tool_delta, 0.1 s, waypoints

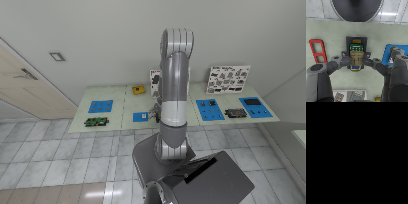R 65 842 449, 0 100 0, -100 0 -6, 26, tips 0 -26 158, 30 98 175, 0 23 160, -30 98 176. Base. Head -28 55. Camera 916, 0 82 57, 100 0 0

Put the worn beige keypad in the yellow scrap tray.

R468526486500500500485t500504498i500500500m500491496r500500500 B501500499 E502501
